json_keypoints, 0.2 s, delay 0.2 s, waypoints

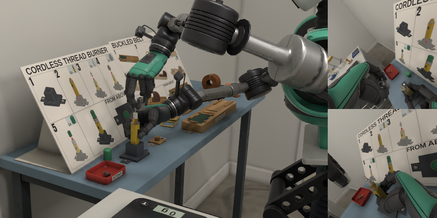R 523 133 67, 2 90 -44, 100 -3 -1, 15, tips 15 32 123, 23 62 126, 6 62 125, -10 42 56, -22 42 51. L 498 170 174, 0 -1 -100, -40 -92 1, 19, tips 15 -30 124, 23 -64 125, 6 -64 125, -10 -42 56, -22 -42 51. Camera 92 1262 530, 28 -91 -31, -95 -31 3
{"right": {"points": [520.7, 25.1, 119.5, 505.9, 133.3, 67.0, 540.4, 132.4, 66.7], "thumb": [14.6, 32.5, 123.5], "index": [23.2, 62.3, 125.7], "middle": [5.6, 61.7, 124.9], "ring": [-10.4, 42.4, 56.0], "little": [-21.9, 41.9, 51.1]}, "left": {"points": [498.1, 170.7, 293.6, 489.8, 151.8, 173.8, 505.4, 187.7, 173.4], "thumb": [15.3, -29.9, 123.9], "index": [23.5, -63.9, 125.1], "middle": [6.3, -64.1, 125.1], "ring": [-10.1, -42.5, 55.9], "little": [-21.7, -41.9, 50.8]}}

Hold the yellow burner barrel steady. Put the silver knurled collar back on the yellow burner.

{"right": {"points": [519.8, 24.0, 119.8, 511.8, 132.1, 67.2, 532.4, 131.5, 67.0], "thumb": [17.5, 60.4, 111.5], "index": [21.0, 44.7, 119.2], "middle": [5.4, 47.2, 117.9], "ring": [-10.6, 42.6, 55.7], "little": [-21.3, 41.0, 51.7]}, "left": {"points": [513.9, 148.9, 294.7, 514.5, 137.2, 174.8, 513.5, 160.3, 174.7], "thumb": [16.3, -44.2, 119.9], "index": [22.4, -56.4, 123.1], "middle": [6.3, -56.6, 122.1], "ring": [-10.2, -42.5, 55.9], "little": [-20.9, -40.6, 52.0]}}
